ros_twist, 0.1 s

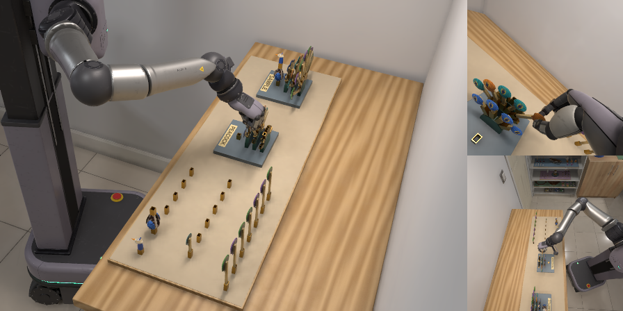R 532 -245 131, 6 16 -99, 92 -39 0, 0, tips 13 31 104, 14 47 105, 6 37 53, -9 34 50. Base. Camera 447 -1345 1015, 3 74 -67, 100 1 6

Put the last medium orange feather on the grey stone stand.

twist: {linear: {x: 0.015, y: 0.030, z: -0.038}, angular: {x: 0.00, y: 0.00, z: 0.00}}
gripper: {position: 0.000}
thumb: {thumb_x: 0.000, thumb_y: 0.000, thumb_z: 0.000}
index: {index_x: 0.000, index_y: 0.000, index_z: 0.000}
middle: {middle_x: 0.000, middle_y: 0.000, middle_z: 0.000}
ring: {ring_x: 0.000, ring_y: 0.000, ring_z: 0.000}
cmd_vel: {linear: {x: 0.000, y: 0.000}, angular: {z: 0.00}}
